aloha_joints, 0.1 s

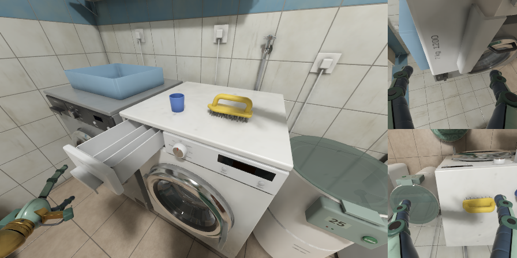R joints 109 19 -86 97 107 -97 -10, 358 11 1147, 0 0 -100, 0 100 0, 83, tips 0 -50 96, 0 49 97. L joints -27 63 -58 97 -65 -88 144, 133 398 798, 79 56 -26, -29 -3 -96, 81, tips 0 46 97, 0 -46 97. Torso joints 438. Camera 110 42 1085, 74 38 -56, 46 -89 0
[-0.474, 1.104, -1.009, 1.691, -1.128, -1.534, 2.514, 0.98, 0.000, 0.046, 0.097, 0.000, -0.046, 0.097, 1.911, 0.326, -1.499, 1.691, 1.864, -1.699, -0.178, 1.00, 0.000, -0.050, 0.096, 0.000, 0.049, 0.097, 0.438]

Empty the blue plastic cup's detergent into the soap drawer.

[-0.527, 1.288, -0.993, 1.957, -1.032, -1.588, 2.292, 1.00, 0.000, 0.050, 0.096, 0.000, -0.049, 0.097, 1.910, 0.327, -1.499, 1.692, 1.864, -1.699, -0.178, 1.00, 0.000, -0.049, 0.096, 0.000, 0.049, 0.097, 0.438]
